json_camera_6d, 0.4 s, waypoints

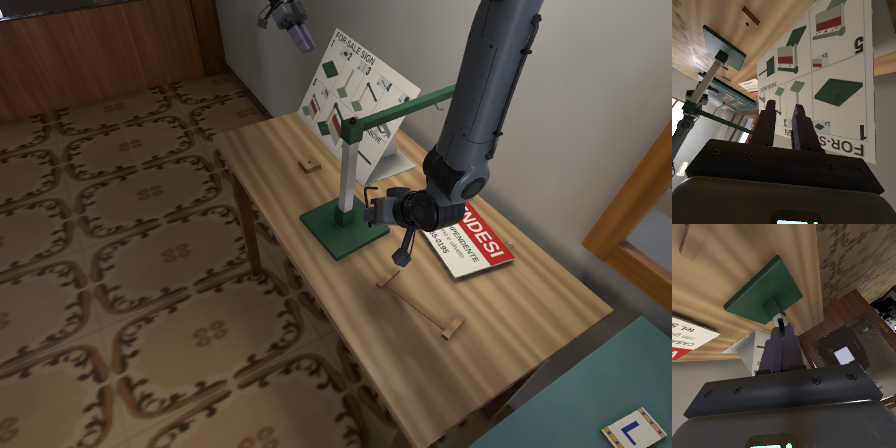R 75 -18 862, -44 4 90, -90 -4 -44, 6. L -84 -515 1197, 50 85 17, 48 -43 76, 25. Base. Camera 790, 3 -68 -74
{"right": {"position": [0.075, -0.018, 0.862], "rotation": [-0.018, 0.998, -0.054, -0.897, -0.040, -0.440], "gripper": 0.006}, "left": {"position": [-0.084, -0.515, 1.197], "rotation": [-0.719, 0.302, 0.625, 0.480, -0.434, 0.762], "gripper": 0.025}, "base": [0.000, 0.000, 0.000]}

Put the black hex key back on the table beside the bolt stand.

{"right": {"position": [-0.006, -0.030, 0.837], "rotation": [-0.169, 0.969, 0.179, -0.879, -0.066, -0.472], "gripper": 0.000}, "left": {"position": [-0.092, -0.444, 1.140], "rotation": [-0.587, 0.444, 0.677, 0.638, -0.260, 0.725], "gripper": 0.025}, "base": [0.000, 0.000, 0.000]}
